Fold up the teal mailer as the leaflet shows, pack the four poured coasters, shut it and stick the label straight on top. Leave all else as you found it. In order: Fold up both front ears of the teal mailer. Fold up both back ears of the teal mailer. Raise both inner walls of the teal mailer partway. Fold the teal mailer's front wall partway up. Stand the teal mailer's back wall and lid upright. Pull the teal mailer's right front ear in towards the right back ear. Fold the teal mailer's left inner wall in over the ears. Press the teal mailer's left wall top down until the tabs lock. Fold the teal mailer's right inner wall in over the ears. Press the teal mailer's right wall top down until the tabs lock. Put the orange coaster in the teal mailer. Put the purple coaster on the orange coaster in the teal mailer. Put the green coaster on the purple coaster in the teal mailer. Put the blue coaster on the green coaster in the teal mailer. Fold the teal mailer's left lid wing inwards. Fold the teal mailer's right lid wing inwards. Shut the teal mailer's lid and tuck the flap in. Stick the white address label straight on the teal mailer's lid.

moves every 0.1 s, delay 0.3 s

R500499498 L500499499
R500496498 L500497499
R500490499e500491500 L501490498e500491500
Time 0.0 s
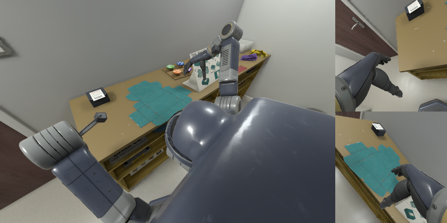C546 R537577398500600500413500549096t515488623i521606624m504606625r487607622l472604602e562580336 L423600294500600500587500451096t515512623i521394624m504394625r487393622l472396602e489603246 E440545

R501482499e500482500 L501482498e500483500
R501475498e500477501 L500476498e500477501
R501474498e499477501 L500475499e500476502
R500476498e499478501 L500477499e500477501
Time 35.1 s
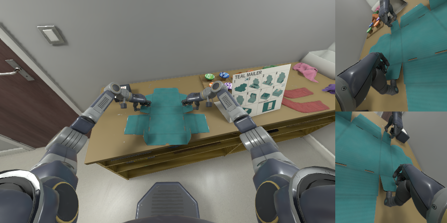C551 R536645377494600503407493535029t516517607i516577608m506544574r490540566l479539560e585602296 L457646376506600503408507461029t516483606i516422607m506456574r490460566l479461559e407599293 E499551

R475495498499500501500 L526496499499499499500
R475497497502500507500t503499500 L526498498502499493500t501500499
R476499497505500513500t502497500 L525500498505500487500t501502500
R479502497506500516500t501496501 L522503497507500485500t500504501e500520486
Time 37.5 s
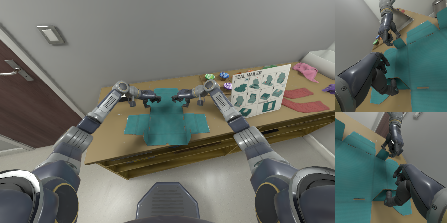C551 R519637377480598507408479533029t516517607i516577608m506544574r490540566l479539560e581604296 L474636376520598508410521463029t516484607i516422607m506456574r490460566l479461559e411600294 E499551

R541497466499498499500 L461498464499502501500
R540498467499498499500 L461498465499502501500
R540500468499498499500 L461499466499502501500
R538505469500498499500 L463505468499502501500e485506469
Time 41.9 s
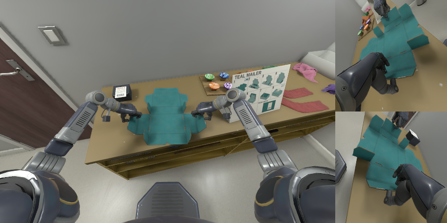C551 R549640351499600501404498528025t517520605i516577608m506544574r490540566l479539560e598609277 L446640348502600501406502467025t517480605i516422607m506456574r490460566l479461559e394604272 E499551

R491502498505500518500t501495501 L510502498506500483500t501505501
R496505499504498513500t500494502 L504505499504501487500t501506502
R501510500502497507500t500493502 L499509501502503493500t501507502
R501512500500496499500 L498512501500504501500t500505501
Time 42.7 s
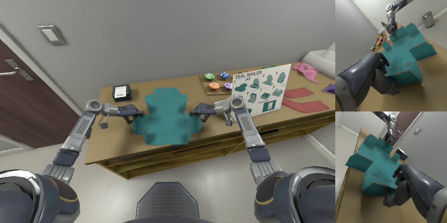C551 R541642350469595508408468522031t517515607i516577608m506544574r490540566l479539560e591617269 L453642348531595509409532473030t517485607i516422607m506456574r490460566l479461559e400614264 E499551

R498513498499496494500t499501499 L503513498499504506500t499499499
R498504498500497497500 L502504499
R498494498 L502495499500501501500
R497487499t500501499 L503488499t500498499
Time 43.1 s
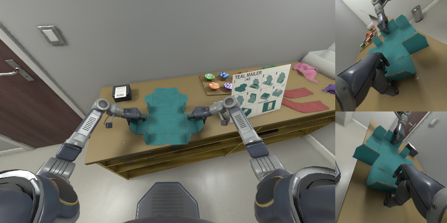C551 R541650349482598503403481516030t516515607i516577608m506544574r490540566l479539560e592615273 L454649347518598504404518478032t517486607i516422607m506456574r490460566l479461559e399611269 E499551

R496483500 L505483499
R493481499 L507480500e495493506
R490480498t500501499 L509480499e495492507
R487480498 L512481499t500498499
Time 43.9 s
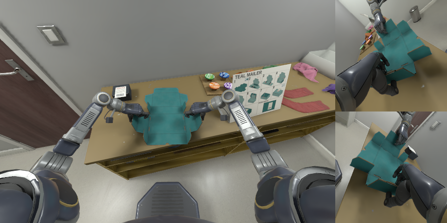C551 R536639349484599503402483514030t515515607i516577608m506544574r490540566l479539560e593612277 L458639347516599503403517480030t516485607i516422607m506456574r490460566l479461559e397607273 E499551

R480492499 L521491500t500498499
R481494499 L519494500t500498499
R486496499 L513496499l501501501
R507497499 L492497499
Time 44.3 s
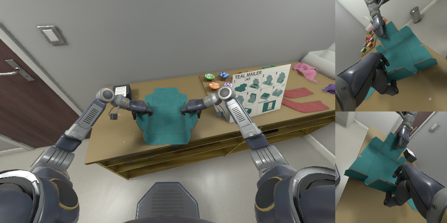C551 R529633349484599503402484514029t516516607i516577608m506544574r490540566l479539560e593610280 L466633347516599503403516480030t516484607i516422607m506456574r490460566l479461559e398605277 E499551

R530496500 L471496499e490497490
R542494500t500501499 L459494498e487495487
R543493499 L458493497e488494488
R535487499t500499500 L465488498t500501500e489492493
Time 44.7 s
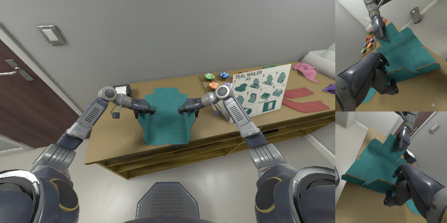C551 R529632349484599503402483514028t516517606i516577608m506544574r490540566l479539560e592609281 L466631347516599503403517480028t516483606i516422607m506456574r490460566l479461560e399605278 E499551

R525482500 L474483499l500499500
R514487500 L486487500
hold
Lt500501500
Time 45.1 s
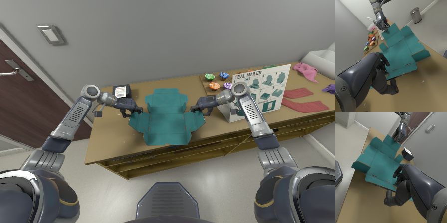C551 R545627349483598503403483515028t516518606i516577608m506544574r490540566l479539560e598607278 L450627347517598503404517480028t516482606i516422607m506456574r490460566l479461560e393602273 E499551

hold
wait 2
R500500499
hold
R500500499
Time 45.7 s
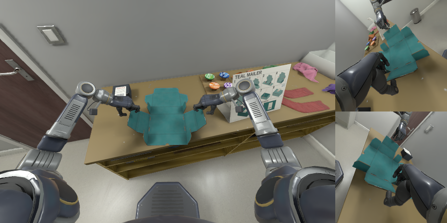C551 R547625349483599503403483515028t516517606i516577608m506544574r490540566l479539560e599606278 L448625347517599503404517480029t516483607i516422607m506456574r490460566l479461560e392601273 E499551

L500500498
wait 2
R481499502500500498500t499494507i499508510 L516500487501500499500
R462499505499500496500t499489515i499513518 L532502475501499498500
R454498505499500495500t498479517i499523515e488492523 L538502470501499497500e507517485
R455497505500500496500t497477510i500519506e488490523 L537502470500499497500e507515486
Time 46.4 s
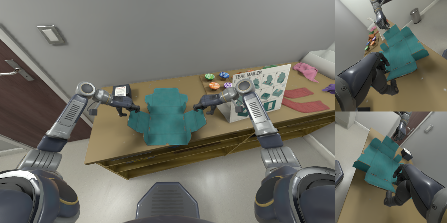C551 R547625349483599503403483515028t516517606i516577608m506544574r490540566l479539560e599606278 L447625347517599503404517480029t516483607i516422607m506456574r490460566l479461560e392601273 E499551

R456498505500500496500t501483502 L538502470500499498500e509515487
R456499505500500496500t501492499i501505499 L538502470501499498500e511516487
R456498506500500496500t501496499 L535503468501499497500e511517485
R455498506500500496500 L531506466e512518480
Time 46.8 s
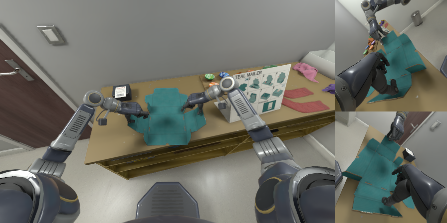C551 R530625352490599501402490515060t514497624i515601625m506544574r490540566l479539560e594603287 L463626335520598504404520479029t516483607i516422607m506456574r490460566l479461560e395608266 E499551

R456499505500500496500 L520513463e513519470
R458501505500500496500 L509519462500500499500e513518460
R463509504500500496500 L503525472e512515462
R470517503500500497500 L501529485e510509472
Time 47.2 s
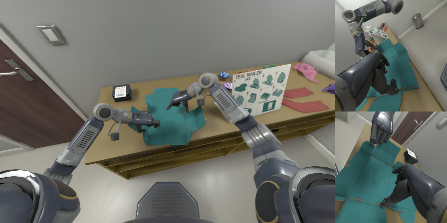C551 R510624355496600500401496515071t515488623i516604624m506544574r490540566l479539560e585598298 L478628322523597506405523478029t516483607i516422607m506456574r490460566l479461560e400615259 E499551

R482526502 L501532495
R493532501 L501530501
R499534500 L500519501
R500532499
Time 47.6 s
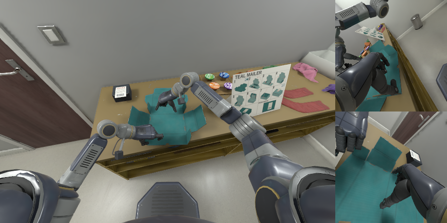C551 R494628357502600500401502514071t515488623i516604624m506544574r490540566l479539560e574595306 L481639311524597506406525477029t516483607i516422607m506456574r490460566l479461560e405622244 E499551

R500527498 L500500499
R500522498
R501518499
R501514499
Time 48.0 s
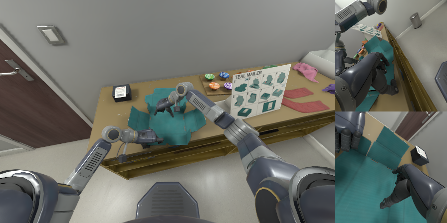C551 R492643357502600499401502514071t515488623i516604624m506544574r490540566l479539560e571601303 L481648311524597505406524478029t516483607i516422607m506456574r490460566l479461560e407623240 E499551

R501511499
R501512499
R501512499499500498500i499501499
R501512499
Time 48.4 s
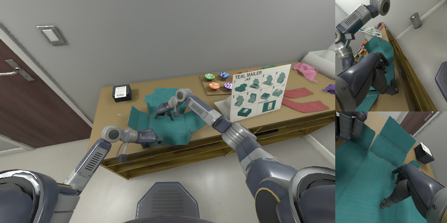C551 R492651357502600500401502514071t515488623i516604624m506544574r490540566l479539560e570604301 L481648311524597505406524478029t516483607i516422607m506456574r490460566l479461560e407623240 E499551

Ri500502499
hold
Rt500502501
Ri500503499
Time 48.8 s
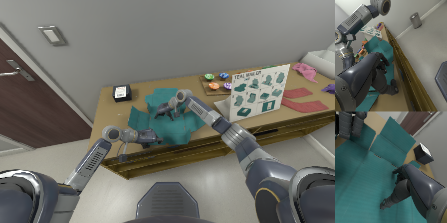C551 R492651358500600500401500514072t515487623i515604624m506544574r490540566l479539560e570605302 L480648312524597506406524478029t516483607i516422607m506456574r490460566l479461560e406623242 E499551

Rt501503501i500504499
L500500502
R501512499
Re500498502 L499500501
hold
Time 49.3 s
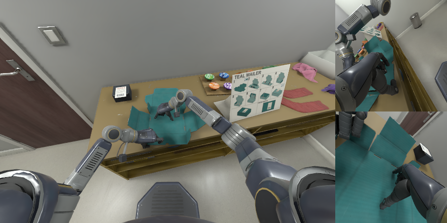C551 R492651358500600500401500514072t515487623i515605624m506544574r490540566l479539560e570605302 L480648312524597506406524478029t516483607i516422607m506456574r490460566l479461560e406623242 E499551

hold
hold
L499500507
L499499514
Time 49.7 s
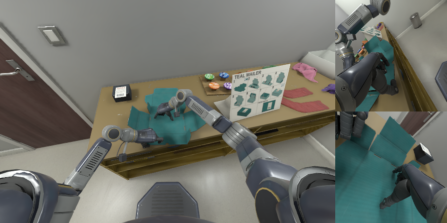C551 R492651359500600500401500514073t515487623i515606623m506544574r490540566l479539560e570604302 L480647312524597506406524478029t516483607i516422607m506456574r490460566l479461560e406623242 E499551

Rt500503501 L500496515
L499493513
Ri499500500 L498490514t499500500
L498488516
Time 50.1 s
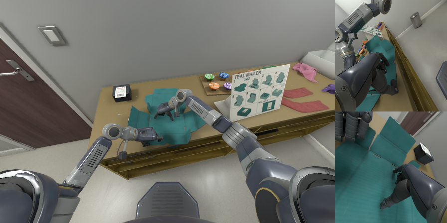C551 R492651359500600500401500514073t515487623i515607623m506544574r490540566l479539560e570604302 L480647315524597506406524478029t516483607i516422607m506456574r490460566l479461560e407623245 E499551

L499487518t496500500
Ri501500500 L499488520500501500500t495499500
L498489523501504500500t494499499
Ri502499501 L498491527501507500500t493499499
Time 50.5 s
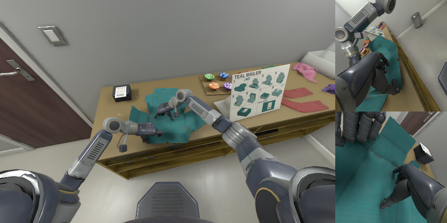C551 R492651359501600500401501514073t514488623i514607623m506544574r490540566l479539560e570604303 L480643320523597505406524477030t520484607i516422607m506456574r490460566l479461560e405622252 E499551

R501512499499500498500t502503501i503499501 L498497528500509500500t492499499
L499503528500511500500
Ri503499501 L499509527501511499500t494500500
L499512523500509498500t496500500
